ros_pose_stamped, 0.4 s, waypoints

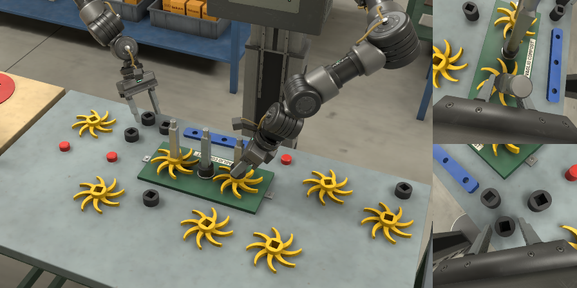R 393 -268 878, 27 42 -87, 84 -55 -1, 57. L 565 78 926, -1 -50 -86, -100 2 0, 40. Base. Camera 1608 386 1932, -72 -25 -65, -34 94 1
right_pose: {position: {x: 0.3933, y: -0.2684, z: 0.8784}, orientation: {x: -0.850, y: -0.458, z: -0.226, w: 0.125}}
right_gripper: {position: 0.0574}
left_pose: {position: {x: 0.5647, y: 0.0782, z: 0.9258}, orientation: {x: 0.675, y: -0.690, z: 0.182, w: 0.187}}
left_gripper: {position: 0.0405}
base: {forward: 0.0000, left: 0.0000, turn_left: 0.000}

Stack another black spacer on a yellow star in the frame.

right_pose: {position: {x: 0.3936, y: -0.2684, z: 0.8784}, orientation: {x: -0.850, y: -0.458, z: -0.226, w: 0.125}}
right_gripper: {position: 0.0174}
left_pose: {position: {x: 0.5636, y: 0.0788, z: 0.9237}, orientation: {x: 0.676, y: -0.691, z: 0.179, w: 0.185}}
left_gripper: {position: 0.0574}
base: {forward: -0.0002, left: 0.0000, turn_left: 0.000}
